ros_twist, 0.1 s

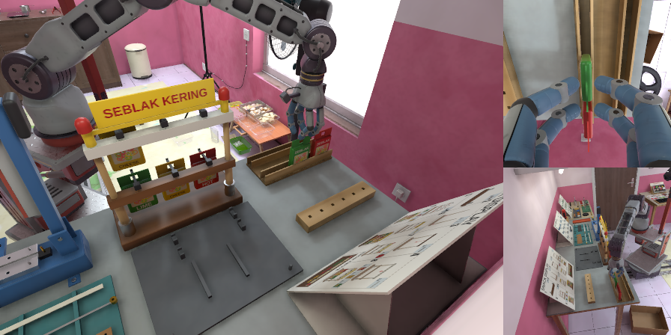R 957 260 144, -1 0 -100, -83 55 1, 16, tips 18 -16 147, 18 16 147, -18 16 147, -18 -16 147. Base. Camera 1113 -426 572, -32 70 -64, 90 43 1

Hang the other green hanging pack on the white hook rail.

twist: {linear: {x: 0.004, y: 0.000, z: -0.031}, angular: {x: 0.00, y: 0.00, z: 0.00}}
gripper: {position: 0.016}
thumb: {thumb_x: 0.000, thumb_y: 0.000, thumb_z: 0.000}
index: {index_x: 0.000, index_y: 0.000, index_z: 0.000}
middle: {middle_x: 0.000, middle_y: 0.000, middle_z: 0.000}
ring: {ring_x: 0.000, ring_y: 0.000, ring_z: 0.000}
cmd_vel: {linear: {x: 0.000, y: 0.000}, angular: {z: 0.00}}
